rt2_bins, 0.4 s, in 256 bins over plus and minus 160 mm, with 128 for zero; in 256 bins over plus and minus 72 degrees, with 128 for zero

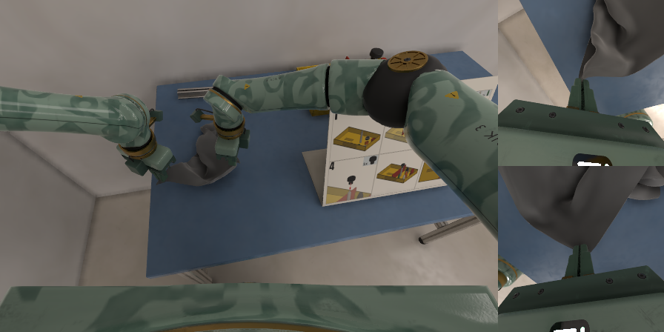R 459 44 83, -2 1 -100, 99 -17 -2, 2. L 404 226 94, 1 0 -100, -41 -91 0, 2. Base. Head 0 57. Camera 110 0 596, 54 0 -84, 0 -100 0

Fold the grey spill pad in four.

0 118 118 162 128 128 116 255 123 125 158 127 128 122 251 128 128 128 128 128
